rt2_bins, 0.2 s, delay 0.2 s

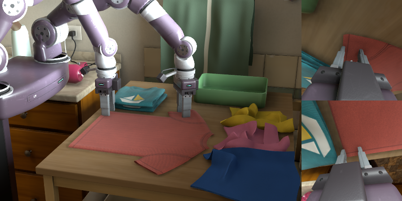R 306 108 828, 0 1 -100, 0 -100 -1, 38. L 559 172 824, -1 0 -100, 51 -86 0, 42. Base. Camera 850 -1221 1383, -26 90 -34, 96 28 -1

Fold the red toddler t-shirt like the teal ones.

0 128 128 127 128 128 128 152 128 128 127 128 128 128 141 128 128 128
